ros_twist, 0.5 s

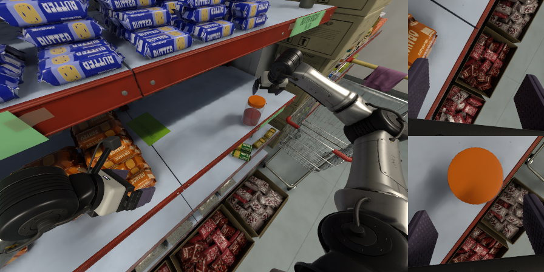R 462 -640 254, 33 -33 -88, -70 -72 0, 94. L 432 8 255, 10 -52 -85, -93 -34 10, 94. Camera 218 -50 614, 48 -41 -78, -65 -76 0

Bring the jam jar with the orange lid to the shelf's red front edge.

right_twist: {linear: {x: -0.004, y: 0.005, z: 0.003}, angular: {x: 0.00, y: 0.00, z: 0.00}}
right_gripper: {position: 0.094}
left_twist: {linear: {x: 0.000, y: 0.000, z: 0.000}, angular: {x: 0.00, y: 0.00, z: 0.00}}
left_gripper: {position: 0.094}
